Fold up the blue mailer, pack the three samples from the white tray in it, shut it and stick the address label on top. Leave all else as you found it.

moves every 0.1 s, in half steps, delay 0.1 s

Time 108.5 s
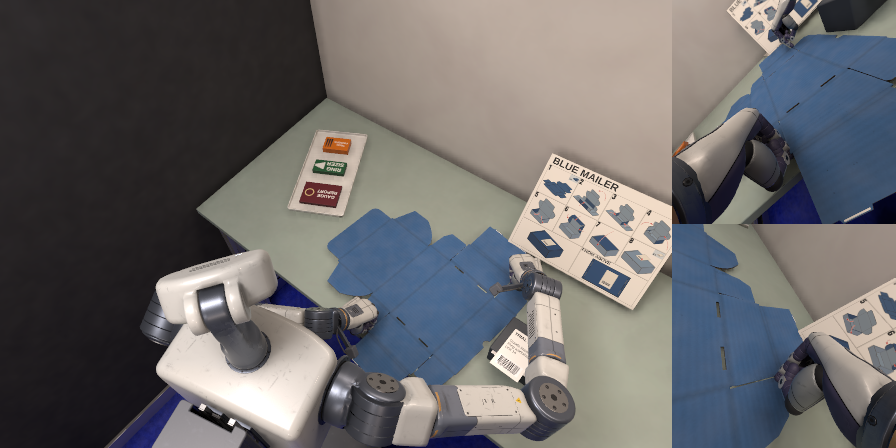C554 R585836431500599514499486599000t521544580i519541621m506544574r490540566l478539560e569770324 L484837401511599508420514441000t521456580i519463620m506457575r490460566l478461560e381809406

Ri498510503
hold
hold
Ri498511504 L504506499i498491504
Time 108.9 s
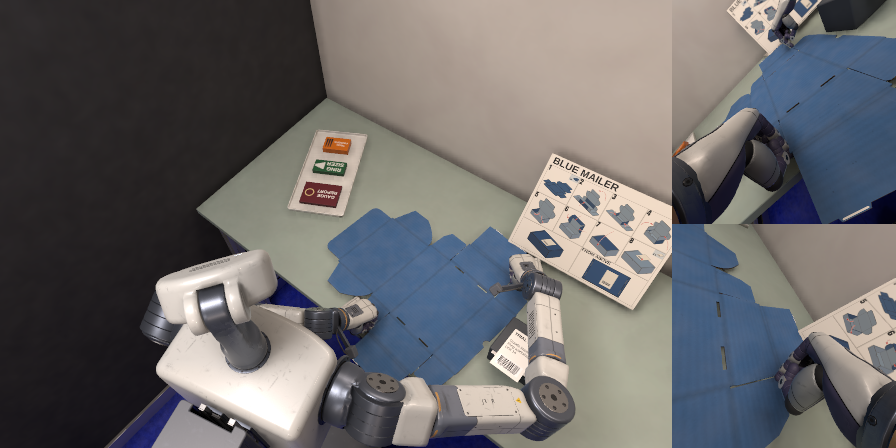C554 R585836431500599514499486599000t521544580i518542621m506544574r490540566l478539560e569770324 L484837401511599508420514441000t521456580i519461620m506457575r490460566l478461560e380809406

L506506498i498492504
R494508506i498506503 L505506497
Ri498509504 L507506496i498493504
Ri499504503 L506506494i498494503
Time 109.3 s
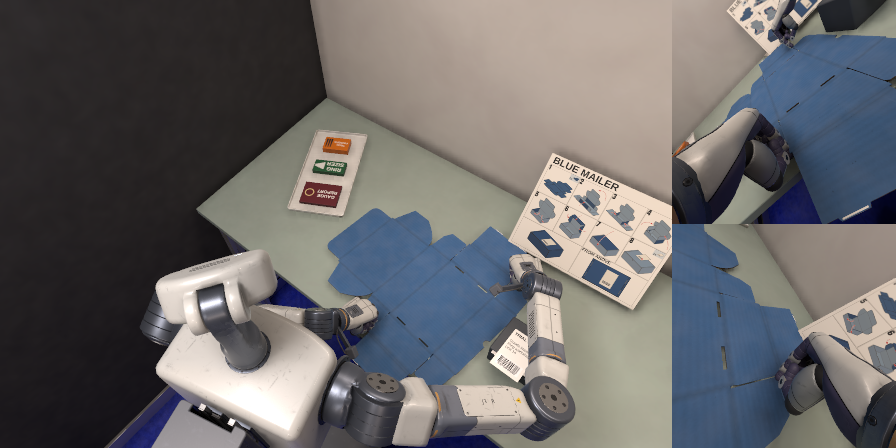C554 R585836431501599514499486599000t521544580i519541621m506544574r490540566l478539560e569770324 L484836400511599509420514441000t521456580i519461620m506457575r490460566l478461560e381810405

R494506506i498506503 L506506494
Ri499504502 L506506494
R494506506 L506506494
R493506507 L506506494
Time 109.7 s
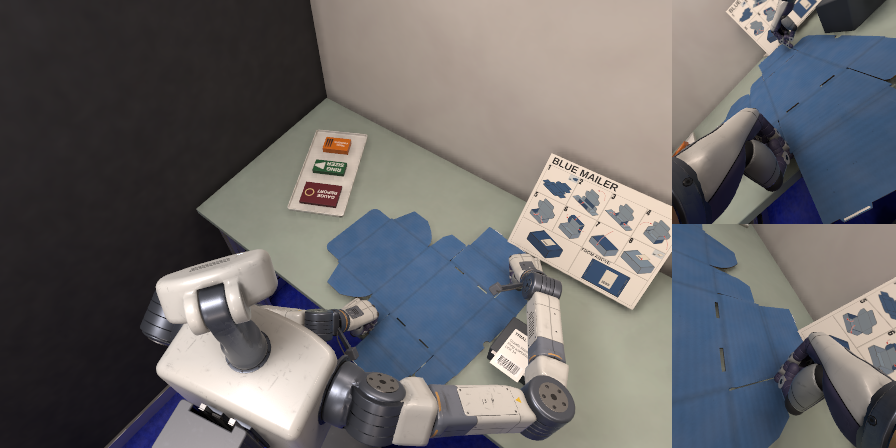C554 R585836431500599514499486599000t521544580i519539620m506544574r490540566l478539560e569770324 L484837399511599508420514441000t521456580i519462620m506457575r490460566l478461560e381810405

L506506494
L507506496
R494506506i498508504 L507506496
L507506496e507500503
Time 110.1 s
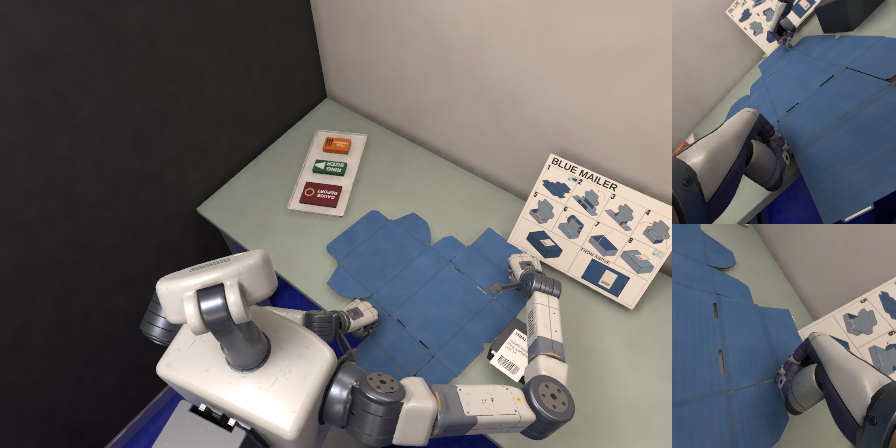C554 R585836431501599514499486599000t521544580i519537619m506544574r490540566l478539560e568770325 L484837399511599509420514441000t521456580i519462619m506457575r490460566l478461560e381810404

R494506506 L506506494i498492504
Ri498509504 L507506493
R494506509i498510504
Ri498511505 L507506493
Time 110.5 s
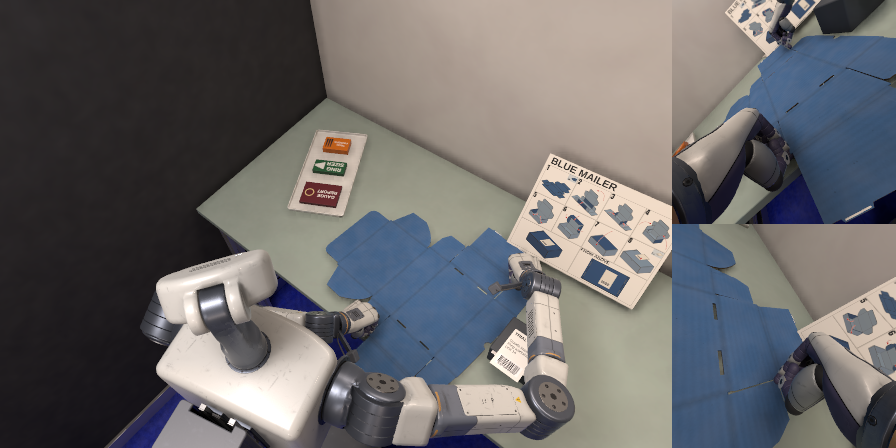C554 R585836432500599514499486599000t521544580i519538620m506544574r490540566l478539560e568770325 L485837398511599508420514441000t521456580i519462620m506457575r490460566l478461560e382810405

Li498491504
R500510500 L507506496
R500512500 L507506496
Ri499503501 L506508494
